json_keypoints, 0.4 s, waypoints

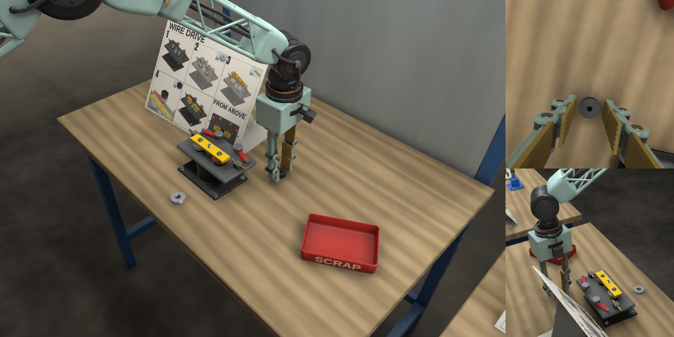R 994 -280 32, 1 0 -100, -100 -9 -1, 44. Camera 350 -854 802, 51 54 -67, 73 -69 0
{"arm": {"points": [993.6, -279.9, 151.9, 1026.1, -276.9, 32.0, 962.4, -282.8, 31.7]}}

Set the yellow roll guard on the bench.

{"arm": {"points": [978.6, -283.4, 210.8, 1011.1, -280.4, 90.9, 947.5, -286.3, 90.6]}}
